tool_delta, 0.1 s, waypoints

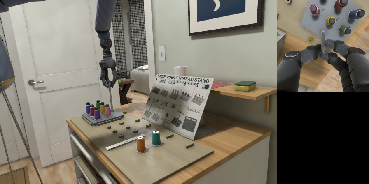R -199 207 1242, -1 100 0, -87 -1 50, 0, tips 0 -9 176, 15 13 178, -15 1 174. Camera 422, -2 21 98, 100 8 0

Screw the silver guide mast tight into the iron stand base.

R506494500501500593500t500521488i500478490m500493496
